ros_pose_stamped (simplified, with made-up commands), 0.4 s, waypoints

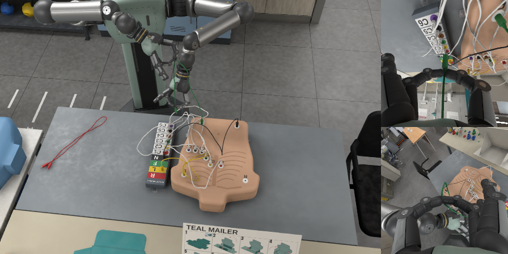R 573 152 515, 42 73 -54, 67 -65 -35, 0, tips 0 -12 130, 23 78 145, 0 2 132, -23 78 145. L 559 139 211, 45 -30 -84, 56 83 0, 1, tips 0 10 129, 23 -97 134, 0 -9 131, -23 -96 135. Base. Camera 1675 83 1571, -59 7 -81, 14 99 -2
right_pose: {position: {x: 0.5734, y: 0.1517, z: 0.5151}, orientation: {x: -0.836, y: -0.265, z: -0.356, w: 0.323}}
right_gripper: {position: 0.0000}
right_thumb: {thumb_x: 0.0000, thumb_y: -0.0123, thumb_z: 0.1297}
right_index: {index_x: 0.0230, index_y: 0.0780, index_z: 0.1454}
right_middle: {middle_x: 0.0000, middle_y: 0.0017, middle_z: 0.1320}
right_ring: {ring_x: -0.0230, ring_y: 0.0777, ring_z: 0.1453}
left_pose: {position: {x: 0.5588, y: 0.1392, z: 0.2107}, orientation: {x: 0.278, y: 0.917, z: -0.083, w: 0.272}}
left_gripper: {position: 0.0009}
left_thumb: {thumb_x: 0.0000, thumb_y: 0.0100, thumb_z: 0.1293}
left_index: {index_x: 0.0230, index_y: -0.0966, index_z: 0.1342}
left_middle: {middle_x: 0.0000, middle_y: -0.0086, middle_z: 0.1308}
left_ring: {ring_x: -0.0230, ring_y: -0.0957, ring_z: 0.1347}
base: {forward: 0.0000, left: 0.0000, turn_left: 0.000}

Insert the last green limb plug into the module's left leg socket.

right_pose: {position: {x: 0.5767, y: 0.1500, z: 0.5141}, orientation: {x: -0.837, y: -0.262, z: -0.357, w: 0.322}}
right_thumb: {thumb_x: 0.0000, thumb_y: -0.0051, thumb_z: 0.1256}
right_index: {index_x: 0.0230, index_y: 0.0779, index_z: 0.1455}
right_middle: {middle_x: 0.0000, middle_y: -0.0093, middle_z: 0.1239}
right_ring: {ring_x: -0.0230, ring_y: 0.0774, ring_z: 0.1451}
left_pose: {position: {x: 0.5644, y: 0.1367, z: 0.2108}, orientation: {x: 0.279, y: 0.919, z: -0.082, w: 0.268}}
left_gripper: {position: 0.0000}
left_thumb: {thumb_x: 0.0000, thumb_y: -0.0026, thumb_z: 0.1205}
left_index: {index_x: 0.0230, index_y: -0.0890, index_z: 0.1398}
left_middle: {middle_x: 0.0000, middle_y: 0.0112, middle_z: 0.1169}
left_ring: {ring_x: -0.0230, ring_y: -0.0847, ring_z: 0.1417}
base: {forward: 0.0001, left: 0.0005, turn_left: 0.000}
